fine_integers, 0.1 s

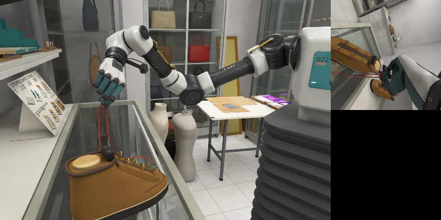R 588 -406 269, 57 -9 -82, 27 96 8, 0, tips 17 40 108, 19 51 108, 7 45 63, -10 43 56, -22 41 51. Base. Camera 867 133 446, -66 -68 -31, -72 70 0
58787,-40648,26874,3815,24955,-47,0,1746,3978,10758,1919,5074,10832,691,4463,6323,-982,4279,5571,-2171,4148,5079,0,0,0

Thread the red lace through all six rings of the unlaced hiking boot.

59175,-38849,28390,3353,24795,-270,1,2212,6439,8777,2500,2866,8862,690,4471,6324,-992,4300,5538,-2117,4107,5130,-5,-2,-2
